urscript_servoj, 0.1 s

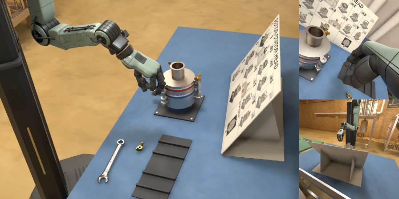R joints 55 -11 121 10 -73 -14, 358 -301 196, 1 0 -100, 77 -64 1, 27, tips 20 33 148, 31 80 150, 8 79 150, -13 49 80. Torso joints 840. Base. Camera 56 -1491 1110, 19 76 -62, 95 -31 -9
servoj([0.9517, -0.1995, 2.1040, 0.1681, -1.2718, -0.2462])
rq_move(195)
set_thumb([0.020, 0.033, 0.148])
set_index([0.031, 0.080, 0.150])
set_middle([0.008, 0.079, 0.150])
set_ring([-0.013, 0.049, 0.080])
set_torso([0.840])
set_base([0.000, 0.000, 0.0000])

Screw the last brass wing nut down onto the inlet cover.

servoj([1.0750, -0.2032, 2.0250, 0.1941, -1.2018, -0.3090])
set_thumb([0.019, 0.033, 0.149])
set_index([0.030, 0.079, 0.150])
set_middle([0.008, 0.080, 0.150])
set_ring([-0.013, 0.049, 0.079])
set_base([0.000, 0.000, -0.0007])
